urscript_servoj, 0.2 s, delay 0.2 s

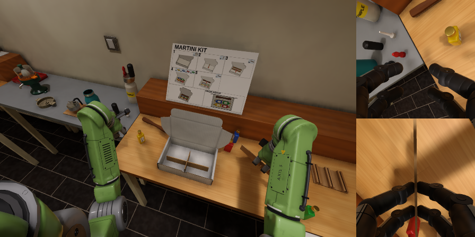R joints 10 -37 96 62 118 146 -25, 458 -277 996, 16 -8 -98, -69 70 -17, 0, tips 18 -6 146, 18 7 146, -18 7 146, -18 -6 146. L joints 20 -3 38 106 130 134 153, 534 364 1027, 54 20 -82, -57 -63 -53, 33, tips 18 25 147, 18 -25 147, -18 -25 147, -18 25 146. Torso joints 718. Base. Camera 112 13 1566, 69 11 -72, 15 -99 0
servoj([0.1712, -0.6373, 1.6765, 1.0836, 2.0574, 2.5497, -0.4307]) # right
rq_move(255) # right
set_thumb([0.018, -0.006, 0.146]) # right
set_index([0.018, 0.007, 0.146]) # right
set_middle([-0.018, 0.007, 0.146]) # right
set_ring([-0.018, -0.006, 0.146]) # right
servoj([0.3504, -0.0550, 0.6705, 1.8443, 2.2676, 2.3417, 2.6768]) # left
rq_move(188) # left
set_thumb([0.018, 0.025, 0.147]) # left
set_index([0.018, -0.025, 0.147]) # left
set_middle([-0.018, -0.025, 0.147]) # left
set_ring([-0.018, 0.025, 0.146]) # left
set_torso([0.718])
set_base([0.000, 0.000, 0.0000])

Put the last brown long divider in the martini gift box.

servoj([-0.1100, -0.5113, 1.6465, 0.9580, 2.0057, 2.5825, -0.4044]) # right
set_thumb([0.018, 0.009, 0.137]) # right
set_index([0.018, -0.015, 0.133]) # right
set_middle([-0.018, -0.016, 0.133]) # right
set_ring([-0.018, 0.016, 0.133]) # right
servoj([0.3511, -0.0549, 0.6708, 1.8436, 2.2694, 2.3414, 2.6763]) # left
rq_move(187) # left
set_ring([-0.018, 0.025, 0.147]) # left
set_base([0.000, 0.000, 0.0001])
